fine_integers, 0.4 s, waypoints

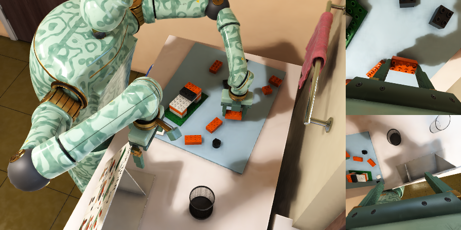R 442 -266 1051, 0 0 -100, 0 -100 0, 110. L 587 147 731, 0 0 -100, 97 23 0, 63. Base. Camera 701 -678 1868, -24 53 -82, 92 38 -2
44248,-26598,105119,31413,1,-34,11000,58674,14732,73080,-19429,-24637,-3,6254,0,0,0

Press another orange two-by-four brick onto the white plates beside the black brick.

44209,-26590,105147,31413,2,-14,11000,44360,12991,79968,-23566,-20628,51,5260,7,-4,-2
